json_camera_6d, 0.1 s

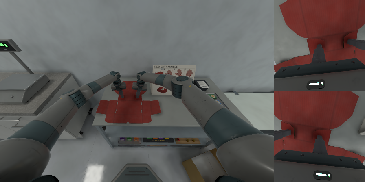R 5 59 920, -14 69 71, 99 10 10, 0. L -145 57 921, 13 70 70, 99 -9 -10, 0. Base. Head 0 45. Camera 716, 0 -70 -71
{"right": {"position": [0.005, 0.059, 0.920], "rotation": [0.000, -0.712, 0.702, 0.990, 0.101, 0.101], "gripper": 0.000}, "left": {"position": [-0.145, 0.057, 0.921], "rotation": [0.003, -0.711, 0.703, 0.991, -0.091, -0.096], "gripper": 0.000}, "base": [0.000, 0.000, 0.000], "head": [0.002, 0.786]}

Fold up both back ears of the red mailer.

{"right": {"position": [0.009, 0.056, 0.919], "rotation": [0.003, -0.711, 0.703, 0.990, 0.100, 0.097], "gripper": 0.000}, "left": {"position": [-0.141, 0.056, 0.921], "rotation": [0.004, -0.710, 0.704, 0.991, -0.093, -0.099], "gripper": 0.000}, "base": [0.000, 0.000, 0.000], "head": [0.004, 0.786]}
